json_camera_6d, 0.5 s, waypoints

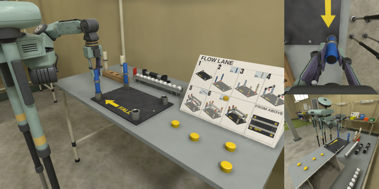R -257 -120 1039, 2 91 42, -71 31 -63, 26. Base. Camera 485, -2 -91 -42
{"arm": {"position": [-0.257, -0.120, 1.039], "rotation": [0.700, 0.287, -0.654, -0.714, 0.308, -0.629], "gripper": 0.026}, "base": [0.000, 0.000, 0.000]}

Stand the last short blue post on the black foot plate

{"arm": {"position": [-0.257, -0.111, 1.044], "rotation": [0.704, 0.285, -0.651, -0.710, 0.308, -0.633], "gripper": 0.001}, "base": [0.000, 0.000, 0.000]}
